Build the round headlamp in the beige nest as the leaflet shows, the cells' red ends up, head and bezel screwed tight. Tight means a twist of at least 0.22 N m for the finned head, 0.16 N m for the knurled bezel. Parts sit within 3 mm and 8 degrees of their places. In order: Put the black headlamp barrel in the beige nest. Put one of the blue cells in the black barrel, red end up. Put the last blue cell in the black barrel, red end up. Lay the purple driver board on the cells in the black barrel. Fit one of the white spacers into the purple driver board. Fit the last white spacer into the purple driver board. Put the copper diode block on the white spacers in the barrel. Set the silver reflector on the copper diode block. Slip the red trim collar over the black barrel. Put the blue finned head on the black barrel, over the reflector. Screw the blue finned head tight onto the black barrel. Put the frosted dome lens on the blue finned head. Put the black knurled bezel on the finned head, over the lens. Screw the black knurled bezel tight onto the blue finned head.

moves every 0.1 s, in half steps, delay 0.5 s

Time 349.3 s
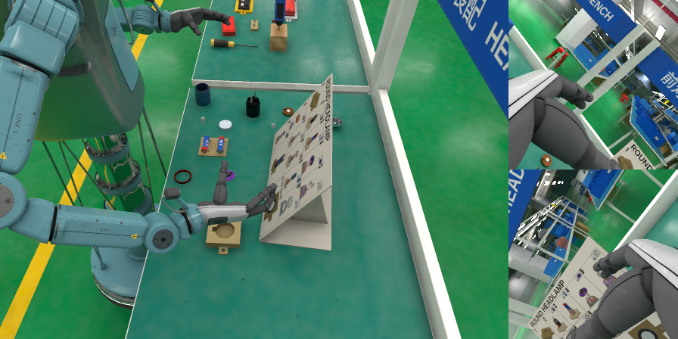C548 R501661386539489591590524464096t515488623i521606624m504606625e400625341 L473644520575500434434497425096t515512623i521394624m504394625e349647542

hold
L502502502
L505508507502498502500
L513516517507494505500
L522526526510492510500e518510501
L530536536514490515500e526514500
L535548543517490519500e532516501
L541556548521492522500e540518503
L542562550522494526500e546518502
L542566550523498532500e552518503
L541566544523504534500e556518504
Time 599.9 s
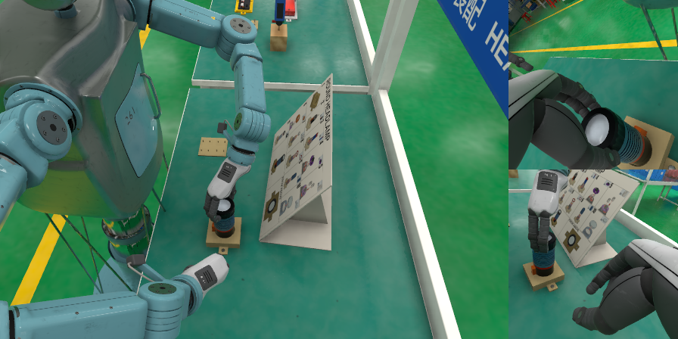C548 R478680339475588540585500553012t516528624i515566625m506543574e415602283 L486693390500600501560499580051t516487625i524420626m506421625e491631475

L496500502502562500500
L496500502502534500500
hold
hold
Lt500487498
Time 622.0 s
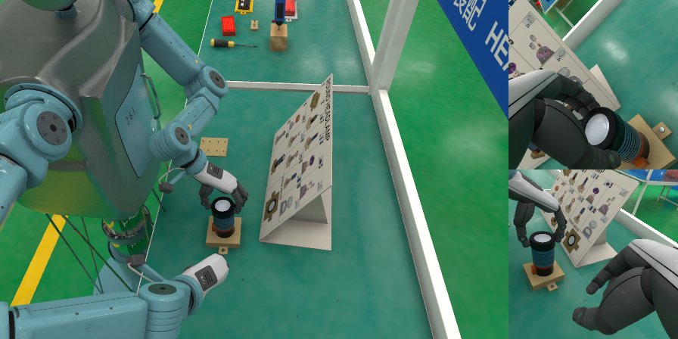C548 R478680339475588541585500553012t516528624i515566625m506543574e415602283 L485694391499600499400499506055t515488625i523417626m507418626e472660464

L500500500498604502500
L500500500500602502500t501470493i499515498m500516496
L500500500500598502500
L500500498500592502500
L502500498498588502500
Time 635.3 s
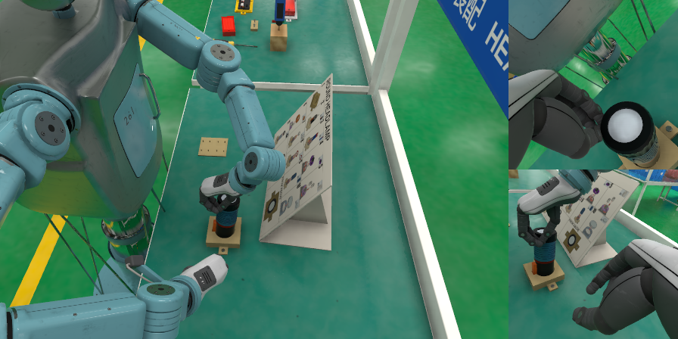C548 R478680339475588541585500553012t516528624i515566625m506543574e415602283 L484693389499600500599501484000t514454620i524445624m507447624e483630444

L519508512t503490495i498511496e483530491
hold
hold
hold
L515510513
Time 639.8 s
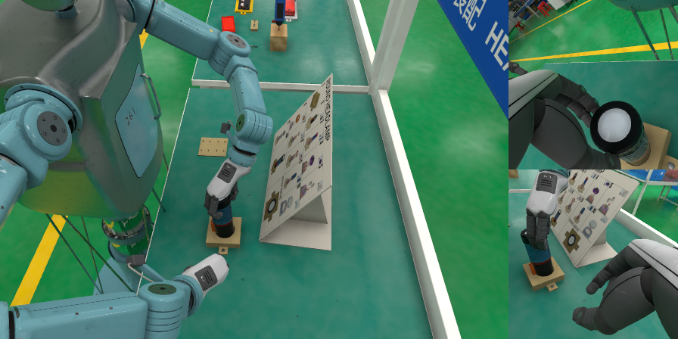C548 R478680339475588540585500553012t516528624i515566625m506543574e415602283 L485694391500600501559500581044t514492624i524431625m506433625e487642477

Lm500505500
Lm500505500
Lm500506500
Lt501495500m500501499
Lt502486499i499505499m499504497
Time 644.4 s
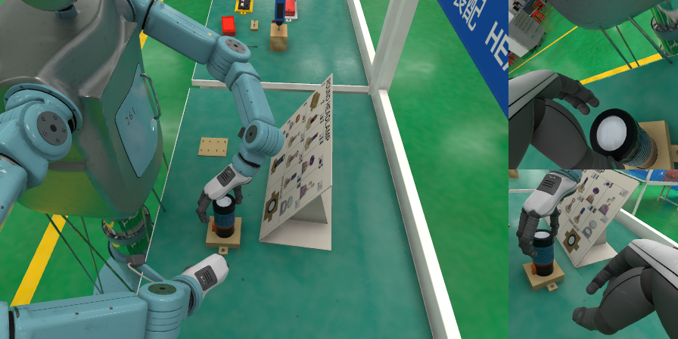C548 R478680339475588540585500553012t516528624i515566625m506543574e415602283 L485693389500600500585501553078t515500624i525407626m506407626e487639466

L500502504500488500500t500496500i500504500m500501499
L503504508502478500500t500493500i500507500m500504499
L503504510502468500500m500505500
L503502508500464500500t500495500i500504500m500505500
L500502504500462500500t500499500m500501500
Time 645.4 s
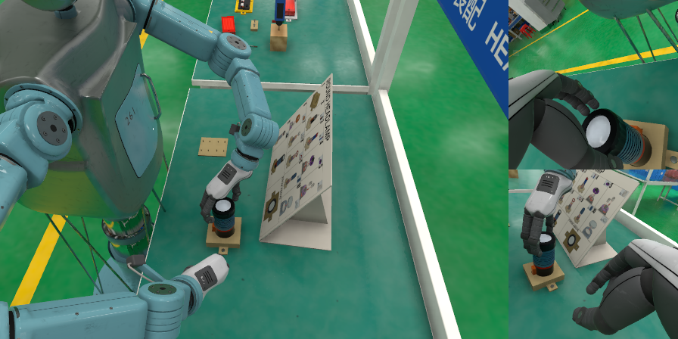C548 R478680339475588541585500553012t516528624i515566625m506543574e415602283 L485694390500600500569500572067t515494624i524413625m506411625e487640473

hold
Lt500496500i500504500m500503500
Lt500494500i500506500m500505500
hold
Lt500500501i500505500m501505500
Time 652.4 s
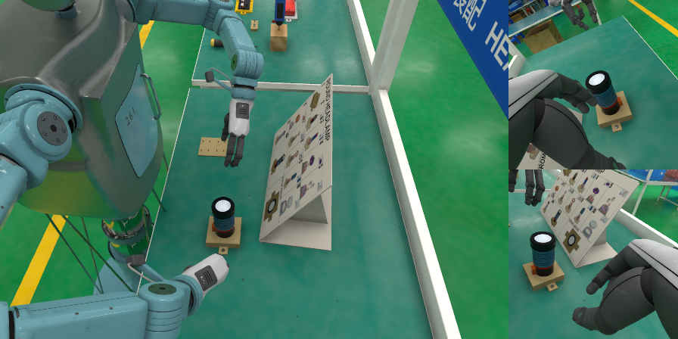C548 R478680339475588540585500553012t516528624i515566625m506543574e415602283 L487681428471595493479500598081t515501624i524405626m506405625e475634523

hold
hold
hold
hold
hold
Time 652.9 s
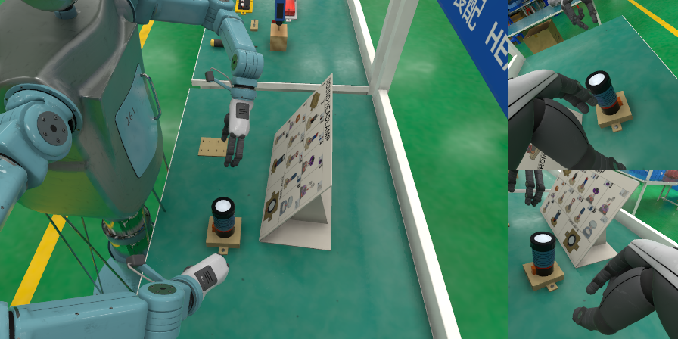C548 R478680339475588540585500553012t516528624i515566625m506543574e415602283 L487681428471595493479500598081t515501624i524405626m506405625e475634523

done
